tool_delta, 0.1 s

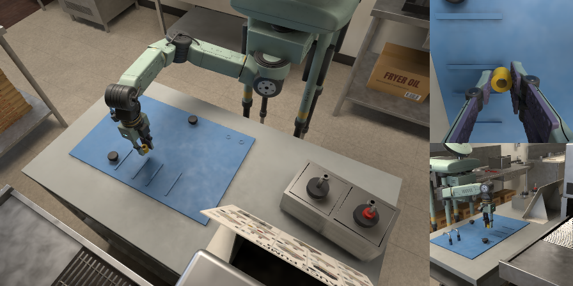R -288 800 571, 0 100 0, 48 0 87, 24. Base. Camera 1774, -4 81 59, 100 5 0

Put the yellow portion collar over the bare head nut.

R453506477500500493492 B500500500
